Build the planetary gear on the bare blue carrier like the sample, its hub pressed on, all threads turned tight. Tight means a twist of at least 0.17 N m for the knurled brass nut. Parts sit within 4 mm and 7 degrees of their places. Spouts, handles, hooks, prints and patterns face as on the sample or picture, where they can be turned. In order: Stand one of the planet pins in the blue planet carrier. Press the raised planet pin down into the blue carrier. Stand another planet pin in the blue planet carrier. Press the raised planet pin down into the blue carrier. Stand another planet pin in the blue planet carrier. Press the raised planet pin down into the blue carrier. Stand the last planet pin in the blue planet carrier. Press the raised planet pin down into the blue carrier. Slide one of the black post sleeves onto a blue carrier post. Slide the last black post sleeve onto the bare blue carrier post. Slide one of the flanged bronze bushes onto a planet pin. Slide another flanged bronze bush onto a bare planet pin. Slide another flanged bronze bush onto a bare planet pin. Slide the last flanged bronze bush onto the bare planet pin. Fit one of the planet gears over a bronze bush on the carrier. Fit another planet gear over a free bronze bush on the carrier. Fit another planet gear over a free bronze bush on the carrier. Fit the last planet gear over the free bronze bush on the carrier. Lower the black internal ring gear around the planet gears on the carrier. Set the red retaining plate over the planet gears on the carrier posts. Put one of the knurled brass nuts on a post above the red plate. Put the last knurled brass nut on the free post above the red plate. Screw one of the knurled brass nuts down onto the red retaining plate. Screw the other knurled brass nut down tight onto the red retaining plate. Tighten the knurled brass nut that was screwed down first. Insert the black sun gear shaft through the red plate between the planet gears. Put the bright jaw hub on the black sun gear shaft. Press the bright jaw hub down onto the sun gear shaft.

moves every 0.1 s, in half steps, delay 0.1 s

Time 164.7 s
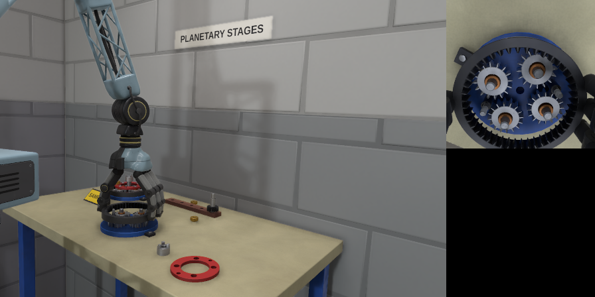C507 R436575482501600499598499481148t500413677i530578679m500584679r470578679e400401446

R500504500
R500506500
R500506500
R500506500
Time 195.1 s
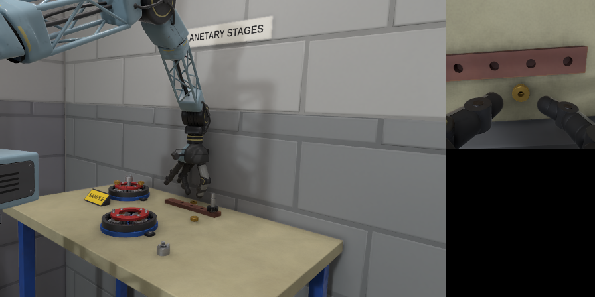C507 R477577546501600501430500571040t500467676i530625657m500530678r470625657e449437457

Rt500499501m500502501
Rt500488504m500512503
Rt500468506m500533505
Rt500454503m500544502
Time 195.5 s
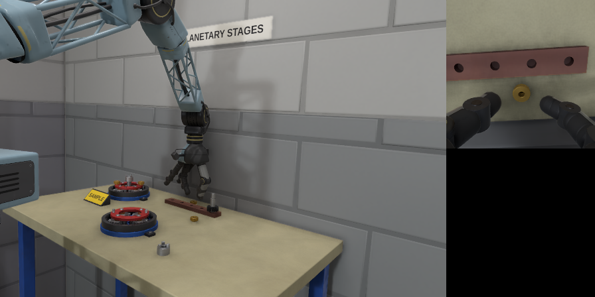C507 R477577546501600500430501571064t500456680i530625657m500543682r470625657e449437457

Rt500453497m500543498
Rm500531495
hold
Rt500490497
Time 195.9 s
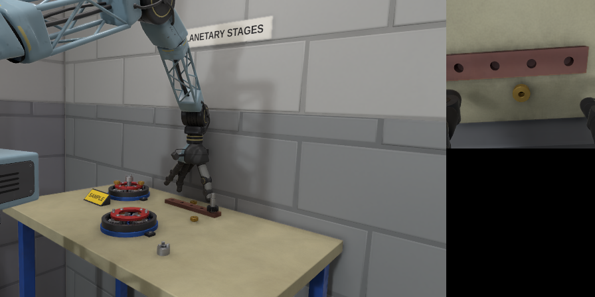C507 R477577546501600500430501571152t500412678i530625657m500588679r470625657e449437457

hold
Rt500500499m500498500
Rt500506500m500494500
Rt500509499m500491499
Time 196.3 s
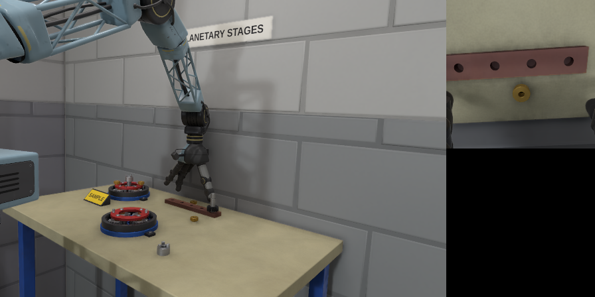C507 R477577546501600500430501571152t500410677i530625657m500587679r470625657e449437457

Rt500510499m500491499
R500500500501498501500t500509499m500491499
Rt500509500m500490500
Rt500507500m500490500
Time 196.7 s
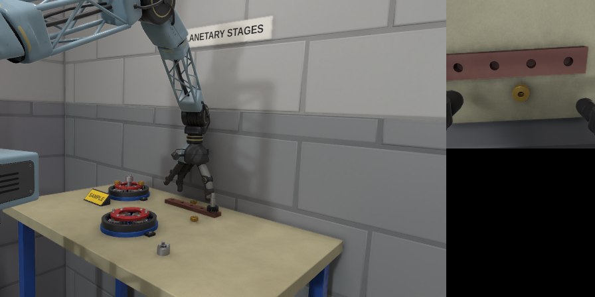C507 R477577546501600501429500570129t500422676i530625657m500574678r470625657e449437457

Rt500507499m500489500
R501500501501500501500t500506499m500489500
R501500501501498501500t500507499m500489500
Rt500507500m500489500
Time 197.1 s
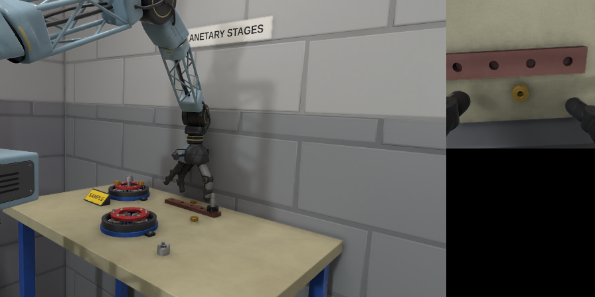C507 R477577546500600502429499570108t500430676i530625657m500561678r470625657e450437457

Rt500508500m500489500
Rt500509500m500488499
R500500500501498501500t500509500m500488494
R500502500t500509500m500488489
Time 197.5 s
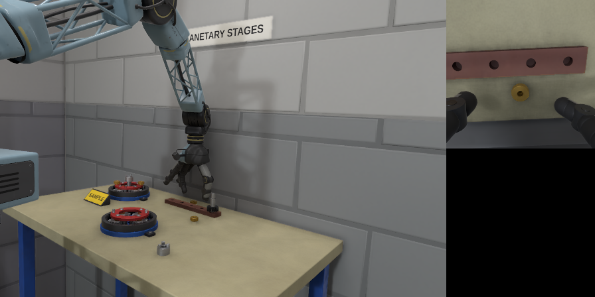C507 R477577546500600502428498569084t500439676i530625657m500546676r470625657e450437456

Rt500509500m500489486
R499500501501498501500t500509500m500490488
Rt500509498m500491493
R500500500t500510492m500497497
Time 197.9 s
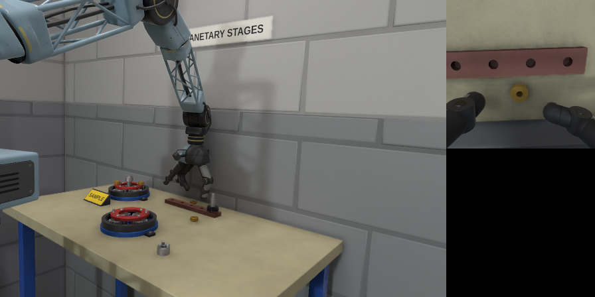C507 R477577546499600503427497568060t500449675i530625657m500532661r470625657e451437456

Rt500511487m500497499
R500502500503498500500t500511485m500497500
R500500500t500510489
Rt500509494
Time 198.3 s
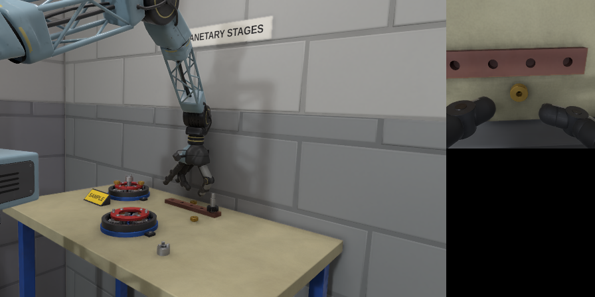C507 R477578546499600504427496568042t500464660i530625657m500529660r470625657e452437456

Rt500500503m500498499r500500501
R500502500500498503500t500494505m500499500
Rt500497500
Rt500503497m500501500r500499500
